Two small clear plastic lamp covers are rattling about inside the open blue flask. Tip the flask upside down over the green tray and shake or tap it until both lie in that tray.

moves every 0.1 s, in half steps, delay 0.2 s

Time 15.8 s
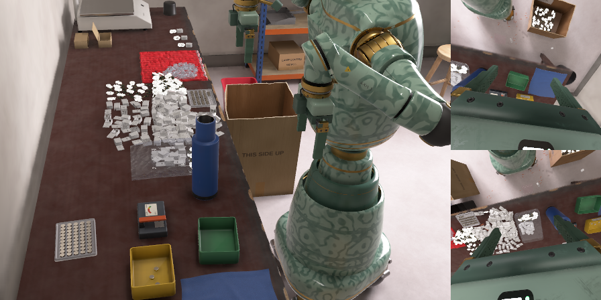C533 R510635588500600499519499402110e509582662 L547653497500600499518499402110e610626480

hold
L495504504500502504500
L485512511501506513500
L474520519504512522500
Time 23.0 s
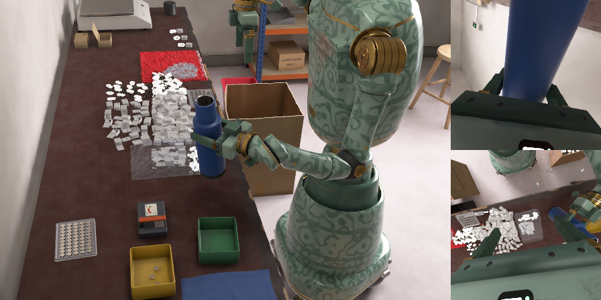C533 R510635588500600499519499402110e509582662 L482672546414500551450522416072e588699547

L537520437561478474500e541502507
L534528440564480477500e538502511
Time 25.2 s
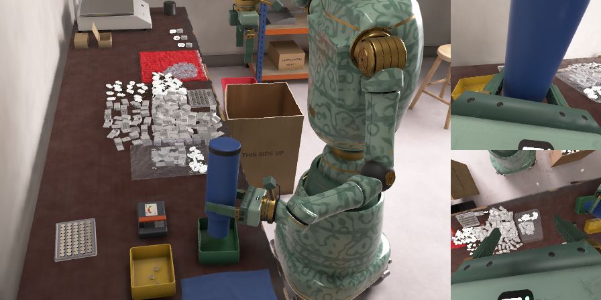C533 R510635588500600499519499402110e509582662 L490694497403500525525508597072e602694527

L499496487512500497500
L508514527470500507500
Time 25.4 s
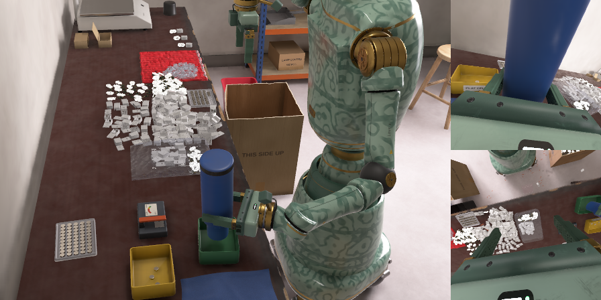C533 R510635588500600499519499402110e509582662 L488693490403500524524481595072e600690520

L503500507496498502500
L492478468538500491500
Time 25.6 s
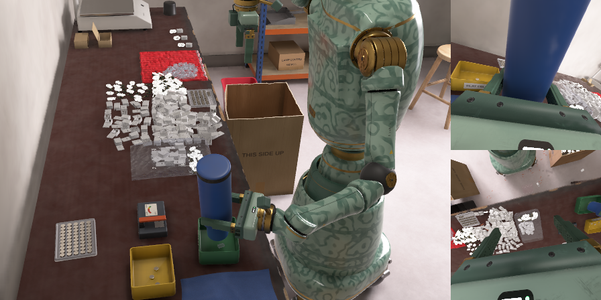C533 R510635588500600499519499402110e509582662 L488694490403501525524482595072e599689517

L498492490508502498500
L509516533460500510500
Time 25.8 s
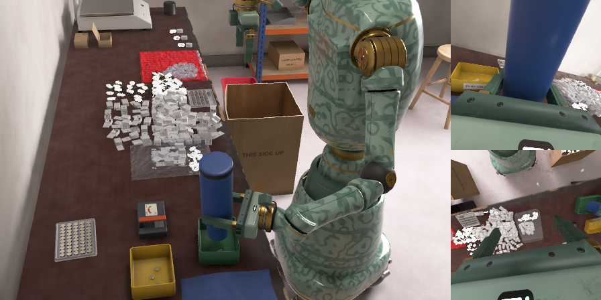C533 R510635589500600499519499402110e510582662 L488693489403500524523478595072e600690520

L508510527474498506500
L498490492512500497500
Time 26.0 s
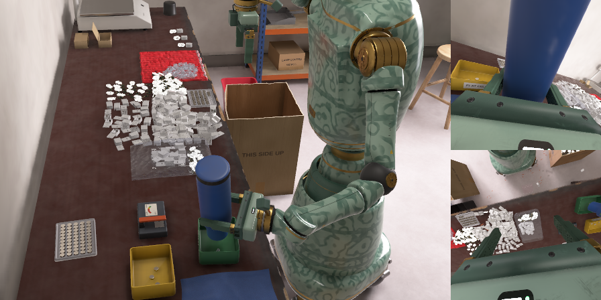C533 R510635588500600499519499402110e510582662 L488694489403500525524481595072e599688517

L495488480520502495500e491492485
L500496491508500498500e493500499
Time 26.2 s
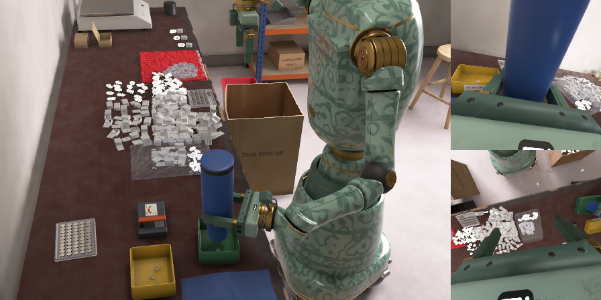C533 R510635589500600499519499402110e510582661 L488694491403500524524486596072e600691521

Le499502503
hold
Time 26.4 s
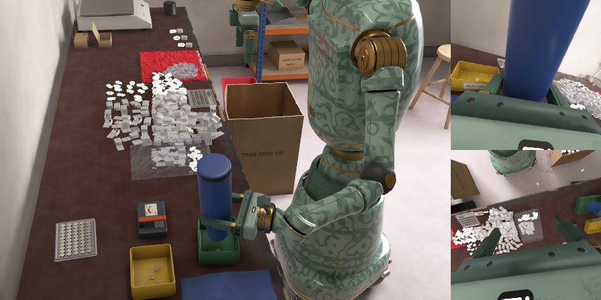C533 R510635588500600499519499402110e509582662 L488694489403500525524479595072e599689518

hold
L500498500
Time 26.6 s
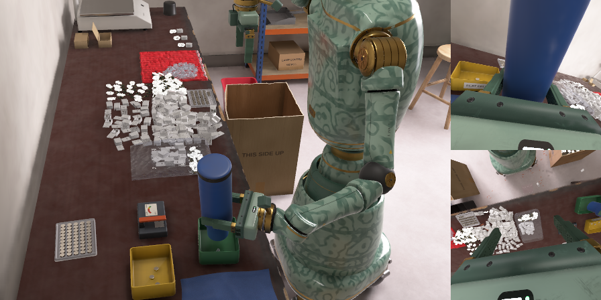C533 R510635588500600499519499402110e510582661 L488693489403500524524479595072e599690519

L503498512488500503500
L508502532468500508500
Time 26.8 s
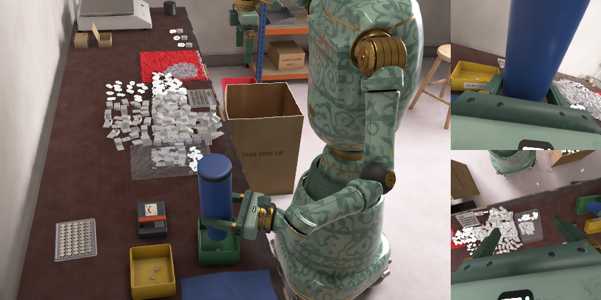C533 R510635588500600499519499402110e510582662 L488694489403500524524479595072e599690519

L512504554449500513500
L517502574431500517500
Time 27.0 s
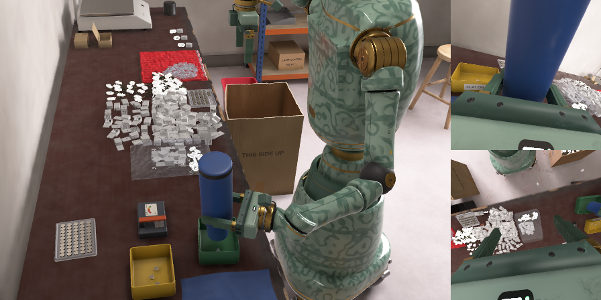C533 R510635588500600499519499402110e510582661 L488694491403500524524486596072e599690519

L519496584421502519500
L520492581419502520500
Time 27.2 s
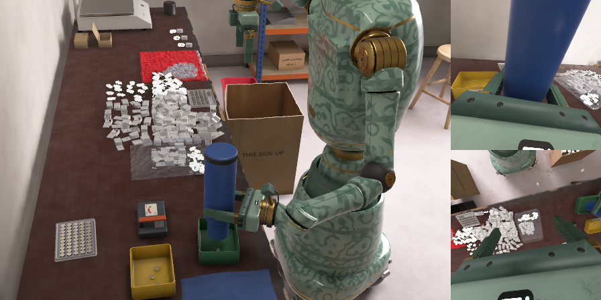C533 R510635588500600499519499402110e510582662 L490694497403500524524509597072e601692524

L517486569419500520500
L515482561419500520500e507514563
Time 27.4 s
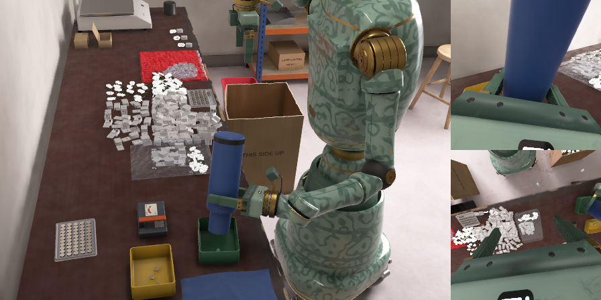C533 R510635588500600499519499402110e510582661 L492694506403500524522540589072e604695532

L511476552419502520500e503510554
L508476540418502518500e500506542
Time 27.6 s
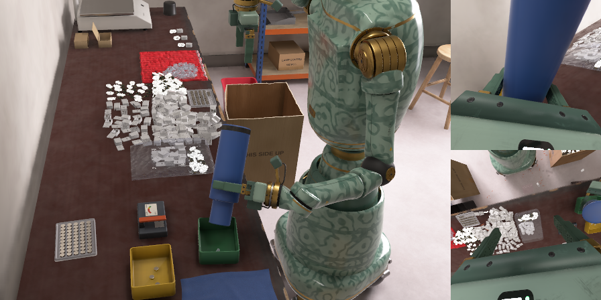C533 R510635588500600499519499402110e510582661 L494693513403500524518567572072e606697539

L506476528419500520500e497504532
L507480519421500519500e496504524
